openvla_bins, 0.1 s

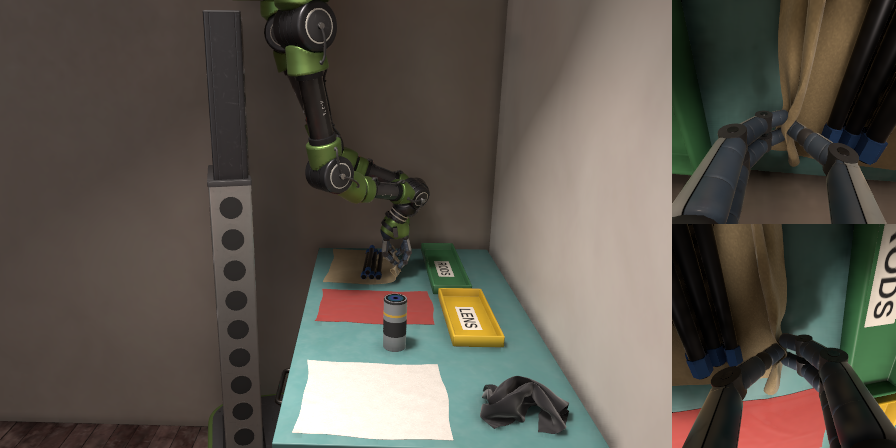R 202 125 1830, 14 95 27, 99 -12 -9, 0, tips 0 -8 146, 12 3 147, -12 3 146. L 215 98 2030, 3 96 29, -100 1 6, 0, tips 0 9 145, 12 -3 146, -12 -3 147. Base. Camera 1491, -1 -96 -28

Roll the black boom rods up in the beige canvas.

127 126 127 128 128 127 0 128 128 128 128 128 128 128 128 128 128 126 128 128 128 127 0 128 128 128 128 128 128 128 128 128 128 128 128
